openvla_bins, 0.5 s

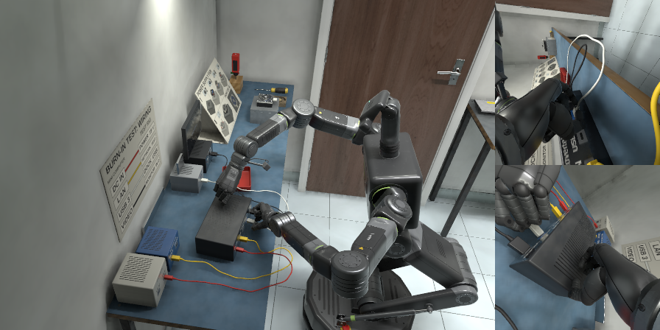R -88 133 1489, -35 68 64, -26 59 -77, 13, tips 17 27 106, 17 67 108, 6 44 74, -10 40 66, -22 39 59. L 21 218 1464, -71 38 59, -31 59 -75, 4, tips 18 -33 107, 18 -60 108, 6 -44 64, -10 -41 57, -21 -41 52. Base. Camera 1112, 2 -78 -62

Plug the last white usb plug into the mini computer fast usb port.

129 128 128 128 128 128 45 128 128 128 128 127 127 128 128 128 128 128 128 128 128 128 122 127 128 128 127 127 0 128 128 128 128 128 128 128 128 128 128 127 128 128 127 127 128 128 128
